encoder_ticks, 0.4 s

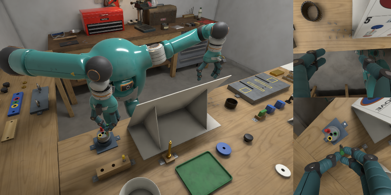R joints 146 59 -96 91 120 -95 -2, 507 -130 160, -5 -7 -100, 47 88 -9, 0, tips 0 -10 145, 12 10 147, -12 2 144. L joints 126 122 -72 120 -64 106 -60, 338 425 159, -1 -1 -100, 0 -100 1, 74, tips 0 46 145, 12 -45 146, -12 -45 146. Torso joints 359. Base. Camera 930 -119 603, -74 25 -62, 33 94 -1
3714,2723,954,3081,3414,968,2020,0,0,-10,145,12,10,147,-12,2,144,3481,3437,1223,3414,1325,3256,1369,74,0,46,145,12,-45,146,-12,-45,146,359,0,0,2048

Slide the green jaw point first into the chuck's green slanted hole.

3723,2742,950,3171,3430,976,2069,0,0,-4,143,12,2,143,-12,2,145,3482,3438,1225,3414,1326,3258,1370,74,0,46,145,12,-45,146,-12,-45,146,359,0,0,2048
